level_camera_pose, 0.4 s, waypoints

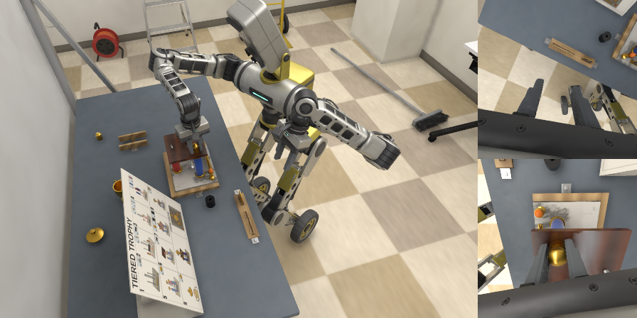R -194 939 936, 0 100 -1, -88 0 -48, 24. L 104 813 747, -26 95 -14, -48 0 88, 42. Base. Camera 1106, -3 73 68, 100 4 0
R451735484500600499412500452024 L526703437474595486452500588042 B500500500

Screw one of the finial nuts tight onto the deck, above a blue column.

R451735485501600500408501539000
